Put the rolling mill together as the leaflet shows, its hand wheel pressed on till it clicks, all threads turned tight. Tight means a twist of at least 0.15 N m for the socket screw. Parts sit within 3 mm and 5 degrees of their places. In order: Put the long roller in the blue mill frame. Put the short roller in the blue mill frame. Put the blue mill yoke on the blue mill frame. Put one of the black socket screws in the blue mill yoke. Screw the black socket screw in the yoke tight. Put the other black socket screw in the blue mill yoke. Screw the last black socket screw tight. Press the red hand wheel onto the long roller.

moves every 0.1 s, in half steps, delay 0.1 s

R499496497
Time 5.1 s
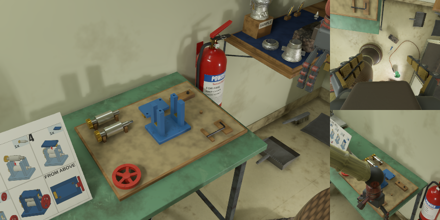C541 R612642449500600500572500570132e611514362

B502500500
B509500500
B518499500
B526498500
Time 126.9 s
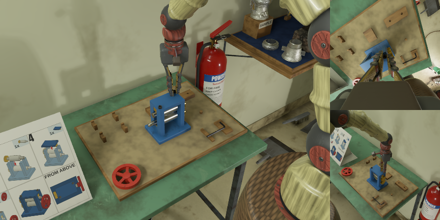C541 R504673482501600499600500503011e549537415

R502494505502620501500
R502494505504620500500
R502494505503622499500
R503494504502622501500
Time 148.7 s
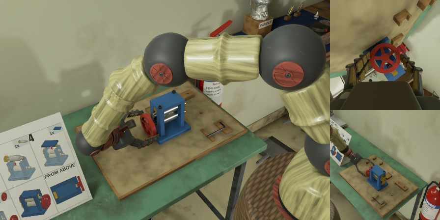C541 R479698458555545570453447570095e503584388

R503494499
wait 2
R504494500
R506494501
R507496504
R509496505
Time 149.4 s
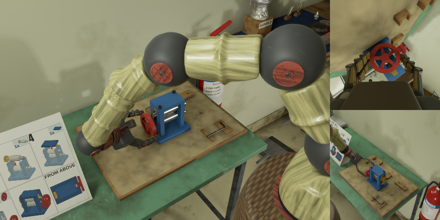C541 R479698458555545570453447571095e503583388

R511496506
R511494506
R512496507
hold
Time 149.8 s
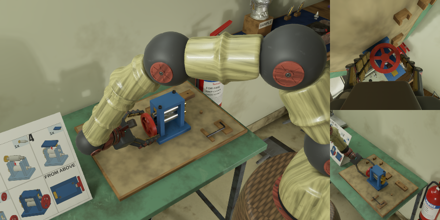C541 R479698458555545570453447571095e503583388

R504494500
hold
hold
hold
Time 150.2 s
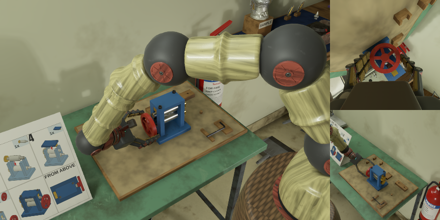C541 R479698458555545570453447571095e503583388

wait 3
R507494504
R511494506
R512494507
R514494508
R516494509
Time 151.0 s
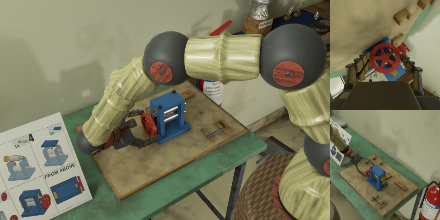C541 R479698458555546570453447571095e503583388

R519494511
R521494512
R525494513
R526494514
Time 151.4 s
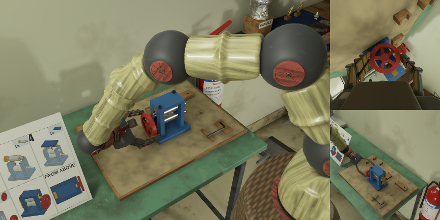C541 R479698458554546570454447571095e504582388

R526496514
hold
hold
hold
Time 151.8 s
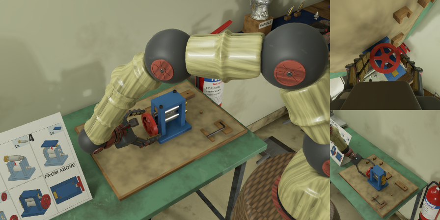C541 R480698459554546570454446571095e504581389

R518496510
R516496509
hold
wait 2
R514496508
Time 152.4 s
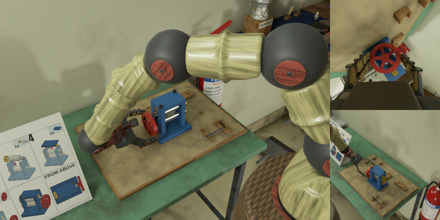C541 R480698459554546570454446571095e504582389

R511494506
R508494502
R503494499
R499494497
R497494496
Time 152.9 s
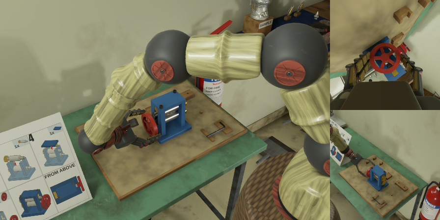C541 R480698459555545570454447571095e503583389

R496494495
hold
hold
hold
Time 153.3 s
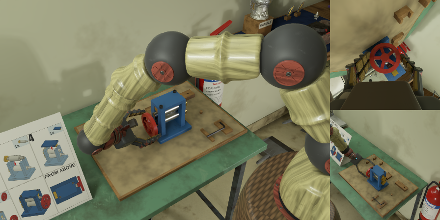C541 R480698459555545570454447571095e503583388

R501496498500500500500
hold
hold
hold
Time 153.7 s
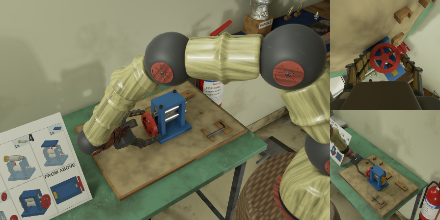C541 R480698458555545570453447571095e503583388

R503496499
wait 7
R504496500500500500519
hold
hold
hold
hold
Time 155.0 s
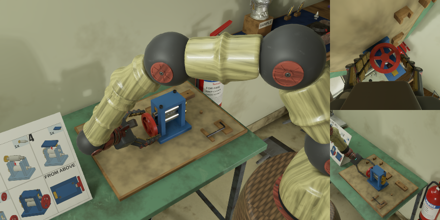C541 R480698458555545570453447571096e503583388

hold
hold
hold
R499496497
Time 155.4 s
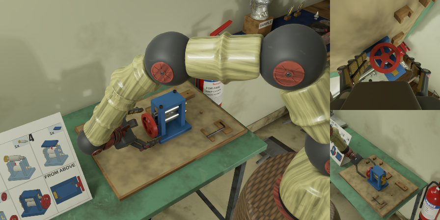C541 R480698458556545570453447571114e503583388

R484492484
R467482468
R472458460
R490436456499500502500
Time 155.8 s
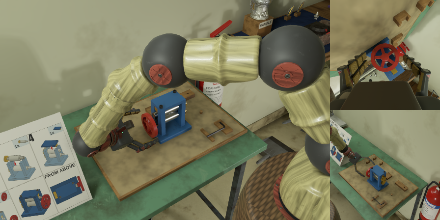C541 R476696455555545570453447571114e501584386

R503420454
R507416454
R505430462
R503450474
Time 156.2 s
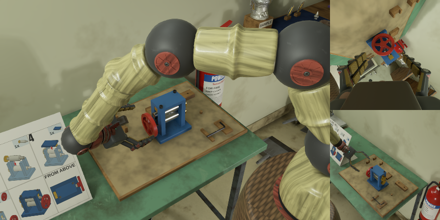C541 R475682445554545570453447571114e505571379

R502474488
hold
hold
hold
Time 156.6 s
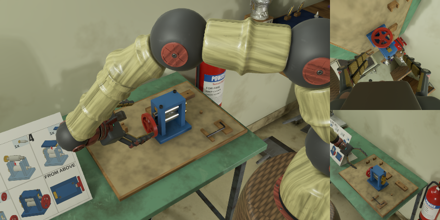C541 R475675442555545570454447571114e507567377

hold
hold
hold
hold
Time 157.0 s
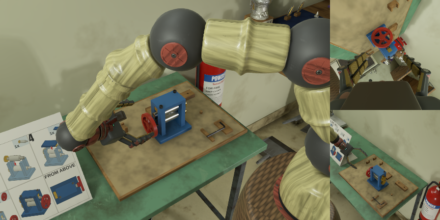C541 R475675442555545570454447571114e507567377

hold
hold
hold
hold
